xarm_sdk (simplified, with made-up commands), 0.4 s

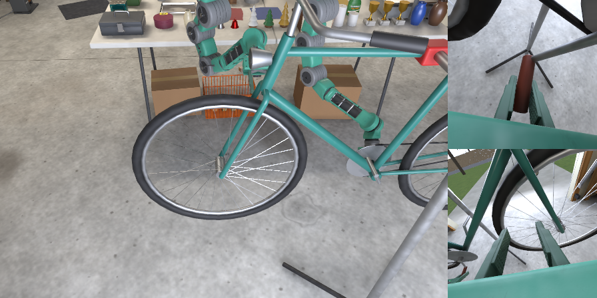R 443 -85 976, 92 0 -40, 0 -100 0, 50. L 508 442 538, 66 0 -75, -1 -100 0, 22. Base. Camera 1510 -285 1700, -73 4 -69, 6 100 0
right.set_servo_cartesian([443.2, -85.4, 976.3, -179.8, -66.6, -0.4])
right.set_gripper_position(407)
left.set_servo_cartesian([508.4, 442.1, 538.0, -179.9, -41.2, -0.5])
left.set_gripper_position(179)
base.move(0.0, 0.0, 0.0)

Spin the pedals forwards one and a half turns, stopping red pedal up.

right.set_servo_cartesian([442.6, -82.4, 975.5, -179.5, -66.5, -0.7])
left.set_servo_cartesian([510.0, 519.4, 686.3, -179.8, -44.2, -0.5])
left.set_gripper_position(89)
base.move(0.0, 0.3, 0.0)
